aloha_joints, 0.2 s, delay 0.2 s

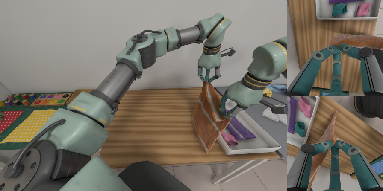R joints 103 18 -87 88 -118 114 83, 527 -36 1108, 7 6 -100, -64 76 0, 1, tips 0 -15 147, 7 2 149, -4 2 149. L joints 108 15 -93 57 -112 100 -98, 677 89 1154, 28 -13 -95, -34 -94 3, 4, tips 0 19 146, 3 2 147, -7 2 149. Torso joints 393. Base. Head 37 39. Camera 96 52 1439, 61 47 -63, 61 -80 0
[1.880, 0.268, -1.629, 1.003, -1.962, 1.738, -1.704, 0.03, 0.000, 0.019, 0.146, 0.003, 0.002, 0.147, -0.007, 0.002, 0.149, 1.805, 0.310, -1.514, 1.531, -2.062, 1.992, 1.449, 0.01, 0.000, -0.015, 0.147, 0.007, 0.002, 0.149, -0.004, 0.002, 0.149, 0.393, 0.000, 0.000, 0.000, 0.650, 0.682]

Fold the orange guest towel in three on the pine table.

[1.863, 0.303, -1.626, 1.060, -1.964, 1.723, -1.675, 0.14, 0.000, 0.002, 0.138, -0.021, 0.013, 0.128, 0.022, 0.013, 0.128, 1.777, 0.303, -1.515, 1.560, -2.080, 1.973, 1.491, 0.15, 0.000, 0.005, 0.136, -0.022, -0.013, 0.128, 0.022, -0.012, 0.128, 0.393, 0.000, 0.000, 0.000, 0.649, 0.682]
